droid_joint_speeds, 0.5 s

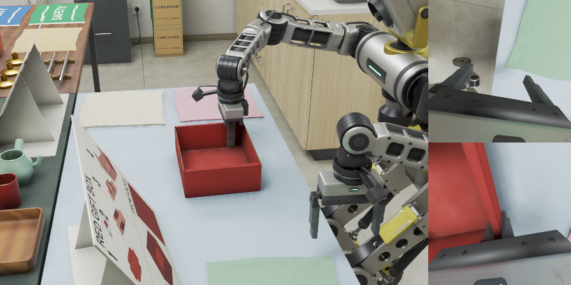R joints 102 6 -103 68 -75 86 -120, 500 0 30, -1 -3 -100, 0 -100 3, 9. L joints 95 86 -80 98 -88 105 -83, 365 478 74, -1 1 -100, 100 -9 -1, 110. Torso joints 229. Base. Camera 753 1302 739, -14 -87 -48, -99 16 -1

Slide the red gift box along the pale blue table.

[-0.04, -0.08, 0.00, -0.26, -0.01, 0.03, -0.17, 0.94, 0.00, 0.00, 0.00, 0.00, 0.00, 0.00, 0.00, 0.00, 0.000, 0.000, 0.000, 0.000]
